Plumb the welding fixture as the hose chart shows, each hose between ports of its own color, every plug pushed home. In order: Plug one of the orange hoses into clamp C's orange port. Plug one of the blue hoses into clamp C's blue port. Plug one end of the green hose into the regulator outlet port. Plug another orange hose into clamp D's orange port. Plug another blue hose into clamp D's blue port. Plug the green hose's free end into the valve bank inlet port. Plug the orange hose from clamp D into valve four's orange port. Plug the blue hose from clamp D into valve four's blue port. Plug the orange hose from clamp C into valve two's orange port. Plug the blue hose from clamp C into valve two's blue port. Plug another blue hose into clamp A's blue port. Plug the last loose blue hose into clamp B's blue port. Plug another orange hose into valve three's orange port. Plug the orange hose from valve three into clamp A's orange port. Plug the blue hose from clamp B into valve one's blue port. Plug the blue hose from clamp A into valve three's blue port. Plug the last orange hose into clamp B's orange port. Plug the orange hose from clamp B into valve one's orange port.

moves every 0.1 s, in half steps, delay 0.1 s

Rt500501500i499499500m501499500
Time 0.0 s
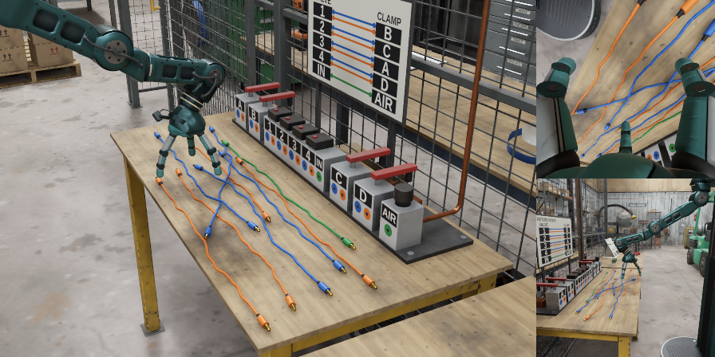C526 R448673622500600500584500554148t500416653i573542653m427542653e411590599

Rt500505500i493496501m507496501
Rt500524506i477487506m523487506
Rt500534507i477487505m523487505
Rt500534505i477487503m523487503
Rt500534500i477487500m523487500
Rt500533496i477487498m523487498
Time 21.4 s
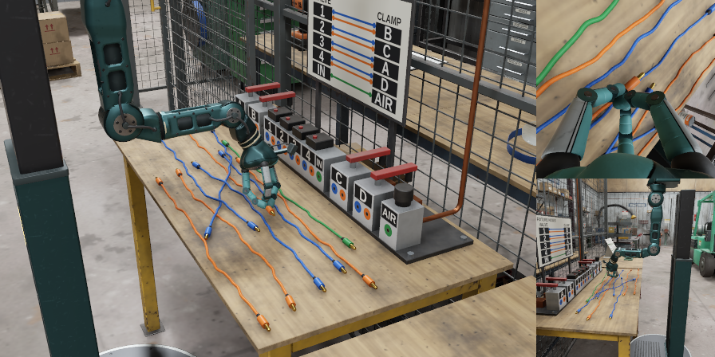C526 R498689597520584450435473429004t500490652i490494633m492504649e415628588

R520474495500464500500
R520474495500464500500
R520476495500464500500
R520478495498464499500
R520478495498464499500
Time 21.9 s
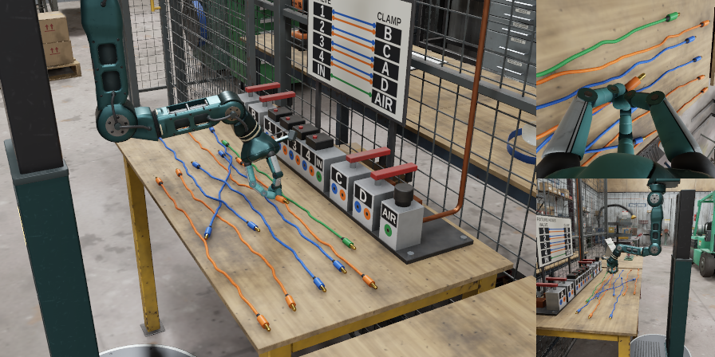C526 R504681596536584459463473411004t500490652i490494633m492504649e413628587

R520480495500464500500
R523482494500464500500
R523484494500464500500
R522486496500464500500
R522490496500464500500
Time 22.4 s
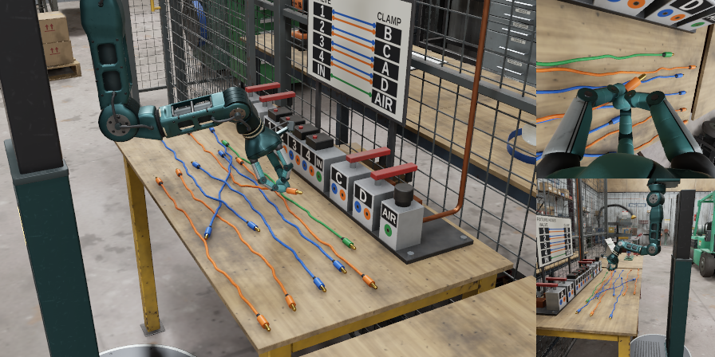C526 R510676596548584473494473404004t500490652i490494633m492504649e416628588

R520494495500464500500
R523498494500464500500
R523502494499464502500
R523504494499464502500
R524506495500464500500
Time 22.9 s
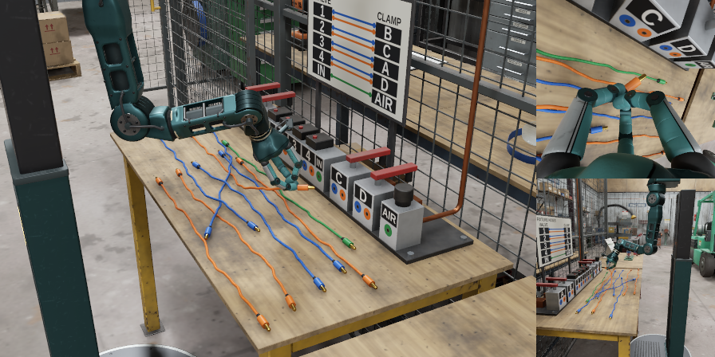C526 R516675595554584491527473408004t500490652i490494633m492504649e424628588

R524510495500464500500
R524512497499464502500
R524512497499464502500
R526514497500464500500
R526516495500464500500
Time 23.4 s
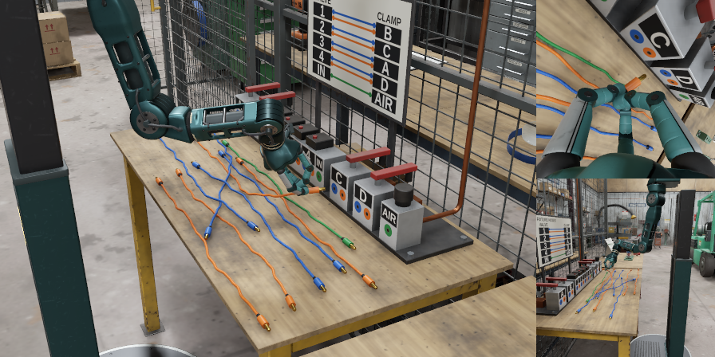C526 R523678594553584510557473422004t500490652i490494633m492504649e437625585

R524516497500468500500
R523514498500472500500
R523514500500476500500
R520512502499482502500
R514510502498490501500
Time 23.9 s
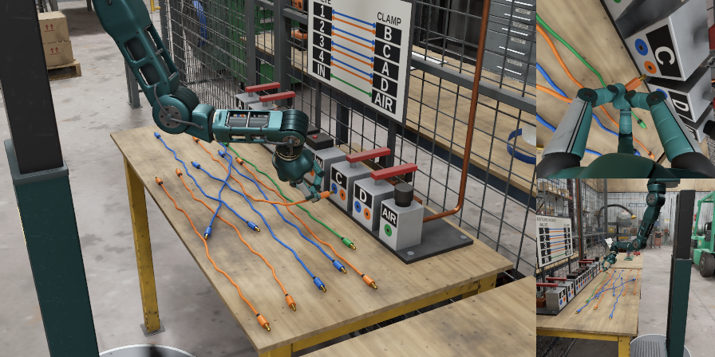C526 R529682594549584525576473441004t500490652i490494633m492504649e450621582

R510506503498496499500
R503504503
hold
hold
hold
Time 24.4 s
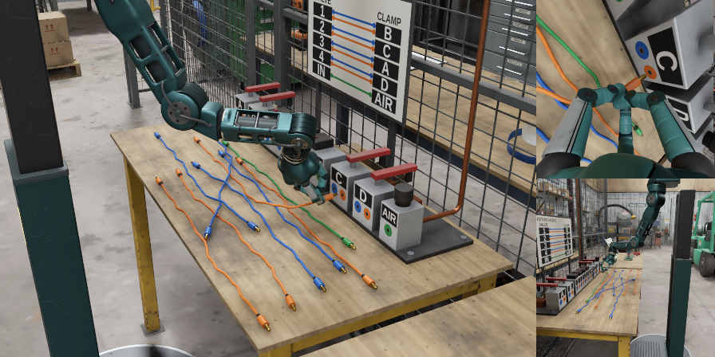C526 R531684595547584526579473445004t500490652i490494633m492504649e454619581

hold
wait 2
R510498501498500508500
R518498501494502515500
R520500504494502513500
R513502506
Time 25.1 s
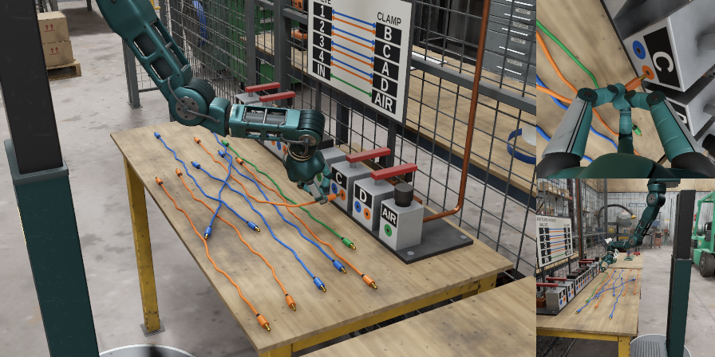C526 R533683595542588524580476445004t500490652i490494633m492504649e458617581

R511500505
R509498505
R507498504
R507500504
R508500502
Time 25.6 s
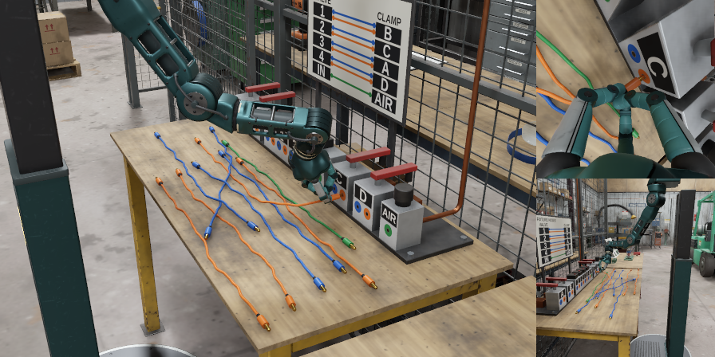C526 R536684596541588523580477445004t500490652i490494633m492505649e463614582

hold
hold
hold
R511496505
R518496509
R526494512
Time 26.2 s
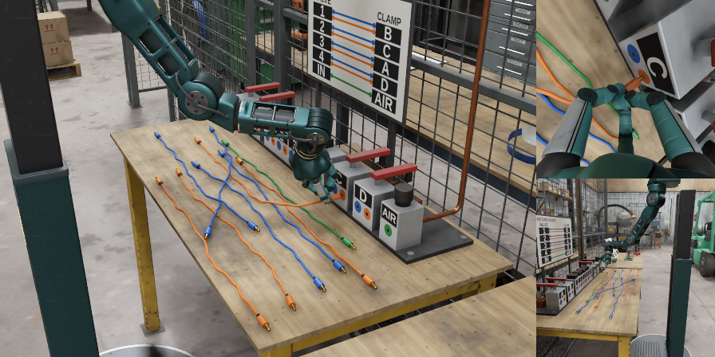C526 R536684596540589523580478445004t500490652i490494633m492505649e464613582

R526496512
R532494513
R537492517
R535492516
R528492512
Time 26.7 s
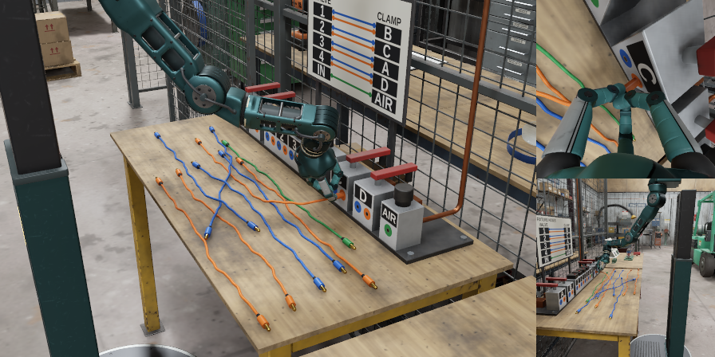C526 R539683598539589523581479445004t500490652i490494633m491505649e469610582

R519494508
R509496505
R500500500
R492502498
R492502498
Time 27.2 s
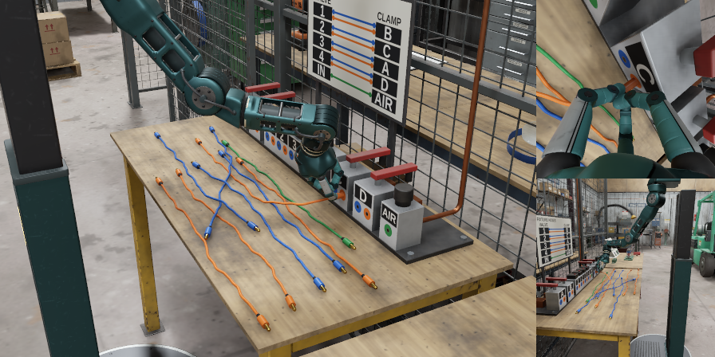C526 R539683598540589523581478445004t500490652i490494633m492505649e467611582

hold
hold
R497500497t500493500m492505499
Rt500489500m491505499
Rt500490501m488507502
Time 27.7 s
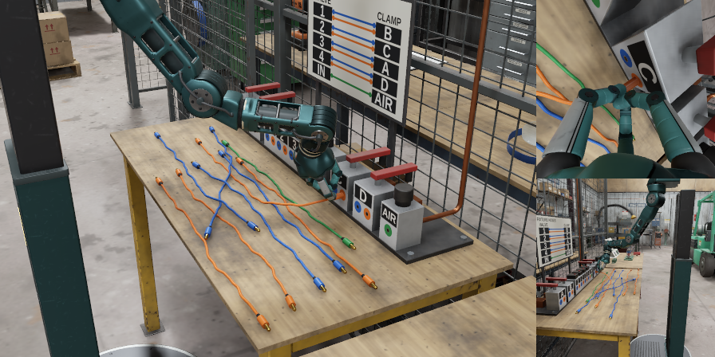C526 R538683597541588523580477445001t500492651i489494633m494503647e465612582

R501500502t500497501m496502504
Rt500503501m502499504
Rm504497503
hold
Rm502499501
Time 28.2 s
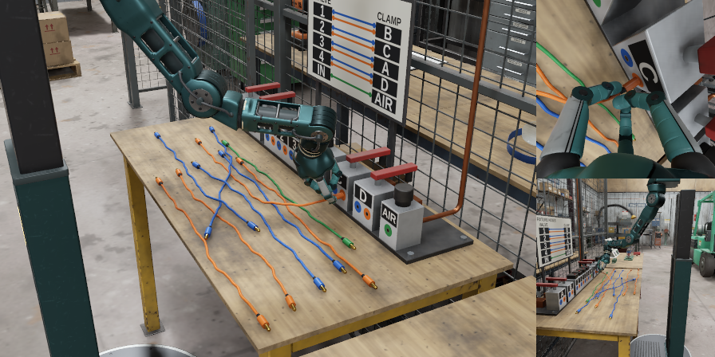C526 R538683597541588523580477445012t500485653i490494633m486508652e465612582

hold
hold
R492486491500504500500
R485474481500512500500
R486470471501522498500
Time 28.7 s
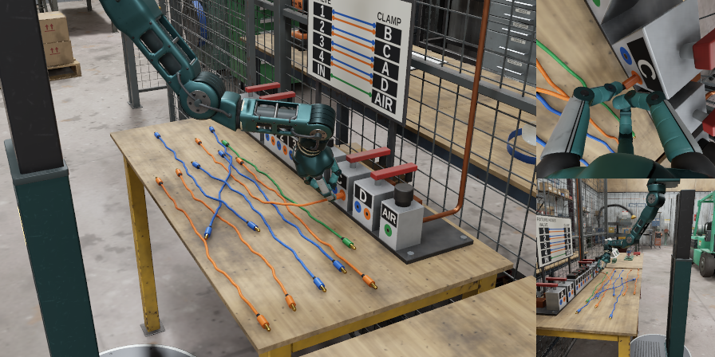C526 R537681596542588522579477443010t500486653i490494633m488507652e464613582

R489472466501528498500
R490476462501532498500
R493480460501536498500
R495486461501538498500
R495490461501538498500
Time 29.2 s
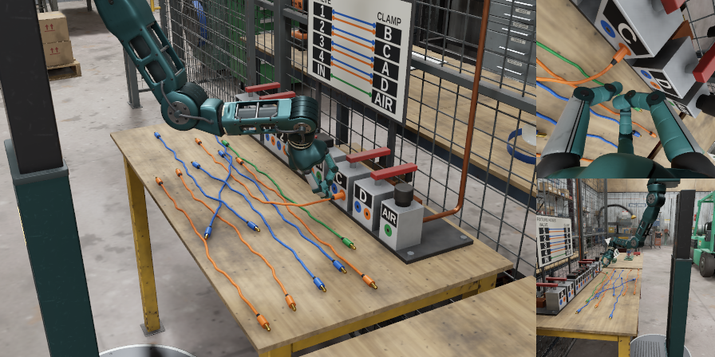C526 R535674586548587510559476423010t500486653i490494633m488507652e454619580

R495494461499536498500
R497496462499536498500
R497498462499538498500
R497498462501538498500
R497500462501536498500
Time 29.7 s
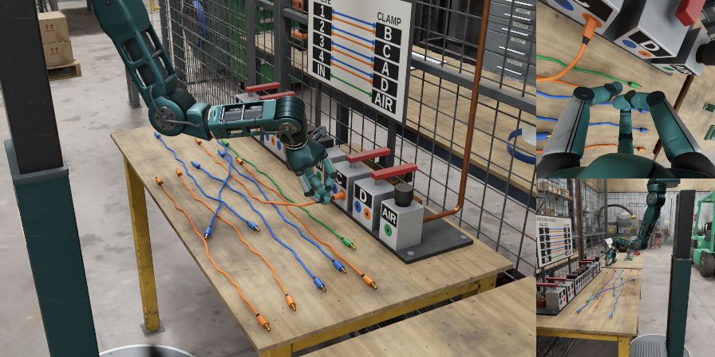C526 R534673575549587492528475407010t500486653i490494633m488507652e447622580

R499500462499536498500
R499500462499536498500
R498502464499538498500
R496506463499538498500
R498508464499536498500
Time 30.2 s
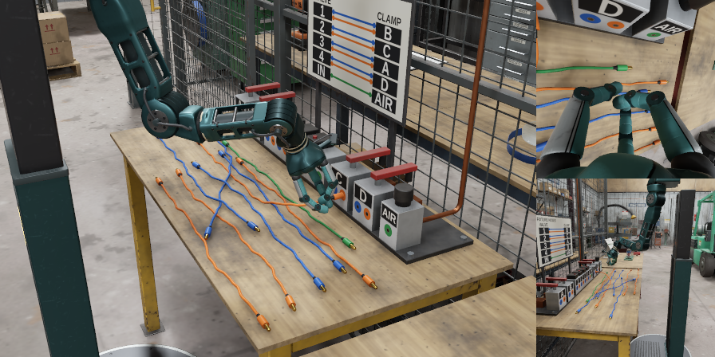C526 R533673564545586475495475403010t500486653i490494633m488507652e443623580

R498510464497536497500
R497516466498536499500
R499524468498536499500
R500528471497536497500
R499532475497534497500
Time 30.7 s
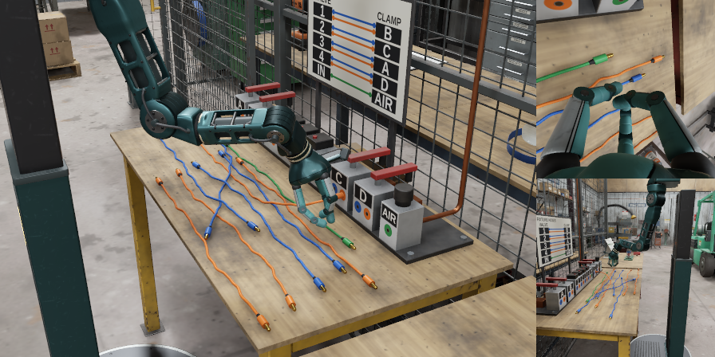C526 R532678554535585460462474411010t500486653i490494633m488507652e442624580

R498532477498530499500
R499528481498524499500
R500522485498518499500
R501518490501510498500
R502512494500504500500
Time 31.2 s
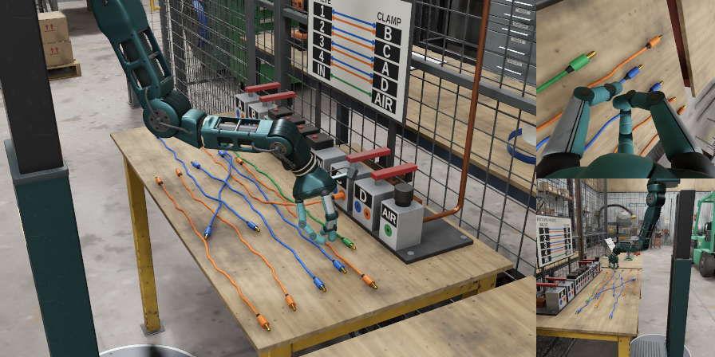C526 R532685549525584452443473423010t500486653i490494633m488507652e444623580

R499506496500502500500
hold
R500500500
hold
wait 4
R504504493
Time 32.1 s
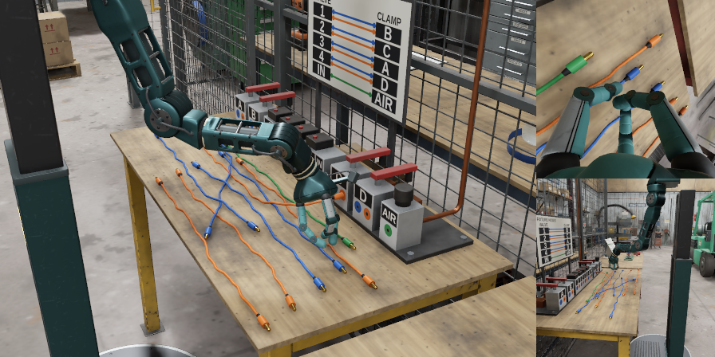C526 R532686548525584451442473423010t500486653i490494633m488507652e445623580

R507510483500502500500
R511516476499504502500
R513522477
R509528482500502500500
R506530487
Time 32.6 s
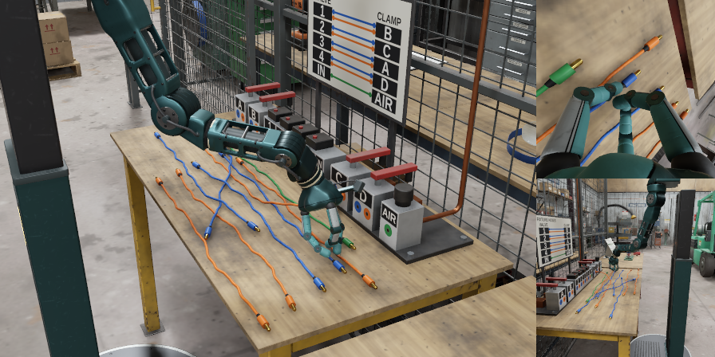C526 R535691543523584451440472425010t500486653i490494633m488507652e449621578

R502524494
R501514498
hold
R498508501t500498501
Rt500497501
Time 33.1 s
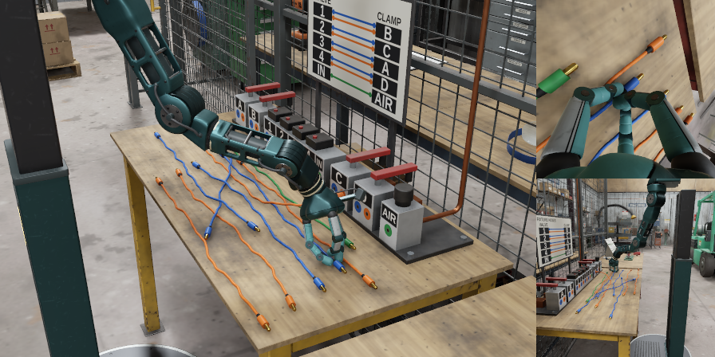C526 R535694542524583450440473425009t500487652i490494633m488507652e452619576

Rt500496502m499501501
Rt500507500m509495497
Rt500522489m518490488
hold
Rt500518489
Rt500516491
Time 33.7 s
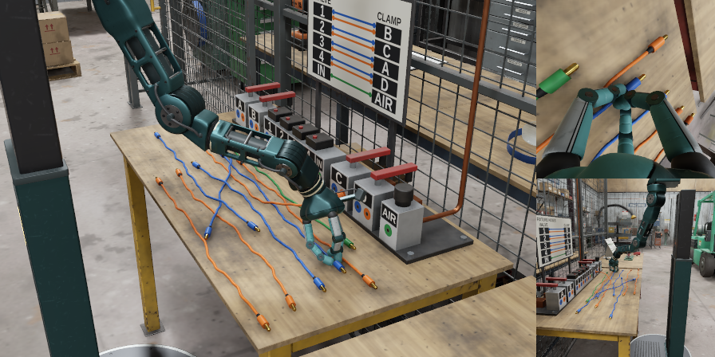C526 R535694542524584451440473425005t500492651i490494633m490506652e452619576

hold
hold
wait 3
R496486505501496502500
R494466513501490502500
R495450526500480500500
